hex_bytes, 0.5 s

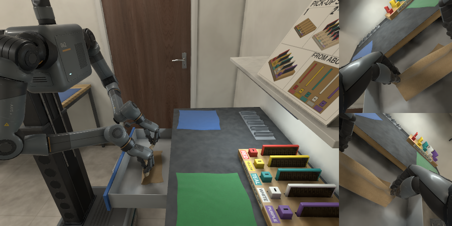R -135 600 658, 1 100 0, 100 -1 -6, 0, tips 17 40 124, 24 53 125, 6 52 127, -13 47 121. L -121 600 850, 0 100 0, -100 0 5, 0, tips 16 -40 125, 24 -55 126, 6 -54 127, -13 -47 121. Base. Camera 1379, -2 45 89, 100 5 0

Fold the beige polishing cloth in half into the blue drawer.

80888260F800800800FFF8008008008008008008008008008008008007EF78B5FE800800800FFF800800800800800800800800800800800800800800800
